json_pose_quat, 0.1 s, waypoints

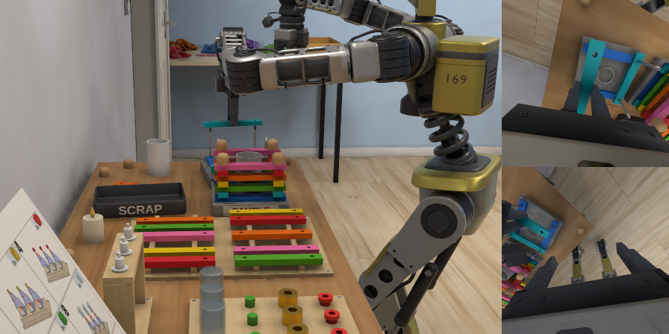R 402 -30 243, 0 0 -100, 0 -100 0, 110. L 490 126 133, 0 0 -100, -67 74 0, 21. Base. Camera -416 1614 509, 48 -83 -28, -87 -50 1
{"right": {"position": [0.402, -0.030, 0.243], "rotation": [0.000, -1.000, 0.000, 0.000], "gripper": 0.110}, "left": {"position": [0.490, 0.126, 0.133], "rotation": [0.000, 0.358, -0.934, 0.000], "gripper": 0.021}, "base": [0.000, 0.000, 0.000]}

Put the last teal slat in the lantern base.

{"left": {"position": [0.490, 0.126, 0.124], "gripper": 0.000}, "base": [0.000, 0.000, -0.001]}
